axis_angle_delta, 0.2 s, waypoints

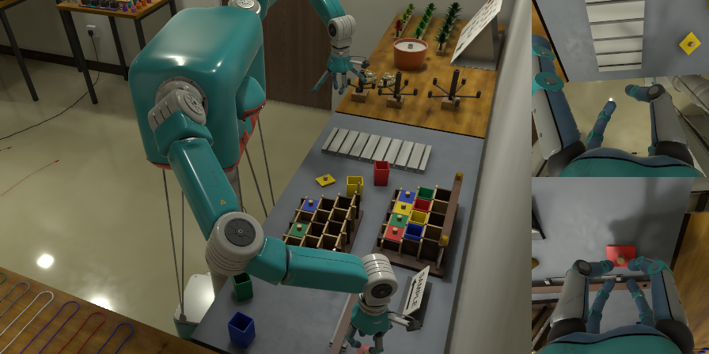R 475 -465 71, -1 -1 -100, -87 -49 2, 30, tips 0 -21 123, 22 0 123, 0 22 123, -21 0 123. L 326 385 229, -1 0 -100, 48 -88 0, 23, tips 0 18 123, 96 0 108, 0 -18 123, -92 0 112. Base. Camera 434 -1110 1045, -19 76 -62, 98 21 -5

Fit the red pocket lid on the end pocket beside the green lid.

right position: 0.1 -0.1 0.0; rotation: -0.68 -0.73 0.06 0.3; gripper: 3.0; thumb: 0.0 0.0 0.0; index: 0.0 0.0 0.0; middle: 0.0 -0.1 0.0; ring: 0.0 0.0 0.0
left position: 0.0 0.0 0.0; gripper: 2.3; index: 0.0 0.0 0.0; middle: 0.0 0.0 0.0; ring: -0.3 0.0 -0.3
base: 0.0 0.0 0.0
